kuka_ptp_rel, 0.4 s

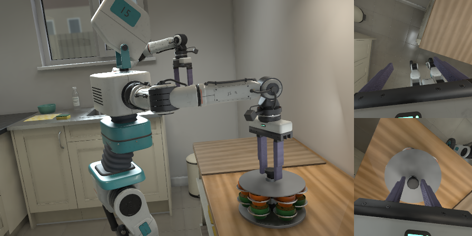R joints 66 104 -67 76 95 -91 154, 262 -698 989, 0 0 -100, 0 100 0, 48. L joints 126 27 -99 91 -58 97 -116, 428 103 1166, 0 0 -100, 0 -100 0, 128. Torso joints 385. Base. Camera -367 -1338 1373, 44 87 -22, 88 -47 -8

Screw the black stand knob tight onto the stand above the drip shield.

R: PTP_REL {A1 0.21, A2 -0.20, A3 1.65, A4 -0.33, A5 -0.57, A6 -1.77, A7 0.24}
R: GRIP(48.4)
